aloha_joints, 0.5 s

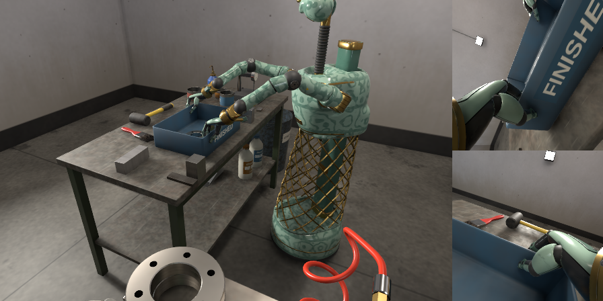R joints 110 44 50 74 61 37 -68, 595 -291 791, 43 30 -85, 67 -74 8, 0, tips 12 33 104, 18 43 106, 5 44 105. L joints 121 -3 14 66 39 -11 -85, 584 58 792, 35 12 -93, -65 74 -15, 0, tips 13 -33 104, 18 -44 105, 4 -44 105. Torso joints 512. Camera 854 1155 1352, -26 -84 -48, -95 30 0
[2.114, -0.049, 0.240, 1.155, 0.686, -0.186, -1.479, 0.00, 0.013, -0.033, 0.104, 0.018, -0.044, 0.105, 0.004, -0.044, 0.105, 1.917, 0.761, 0.874, 1.290, 1.062, 0.642, -1.184, 0.00, 0.012, 0.033, 0.104, 0.018, 0.043, 0.106, 0.005, 0.044, 0.105, 0.512]

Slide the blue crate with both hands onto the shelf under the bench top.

[2.305, -0.062, 0.156, 1.236, 0.730, -0.305, -1.440, 0.01, 0.018, -0.067, 0.082, 0.015, -0.020, 0.091, 0.004, -0.031, 0.097, 2.090, 0.780, 0.884, 1.400, 1.163, 0.777, -1.250, 0.00, 0.018, 0.068, 0.082, 0.015, 0.016, 0.090, 0.004, 0.031, 0.097, 0.512]
